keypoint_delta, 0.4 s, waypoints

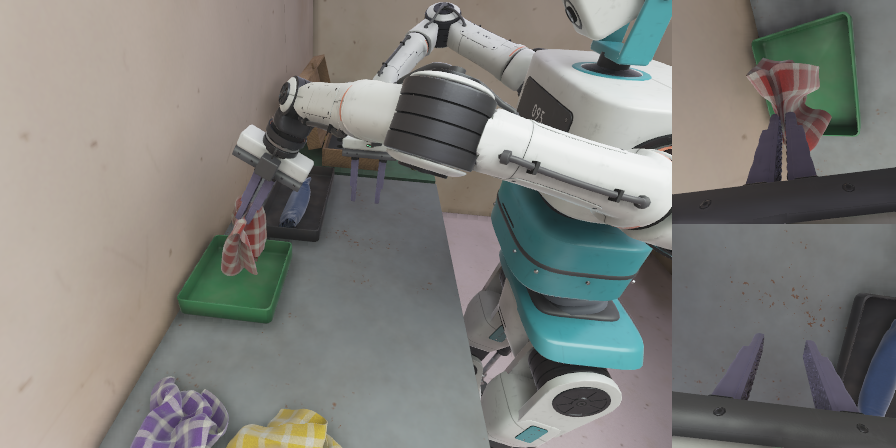R 98 512 837, 0 100 0, -99 0 13, 50. L -159 424 610, -45 89 5, 88 45 -17, 6. Base. Camera 624, 2 58 81, 100 -4 0

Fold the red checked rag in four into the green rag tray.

R498500500504499499504501499 L472518502483493505485489501 B500500500
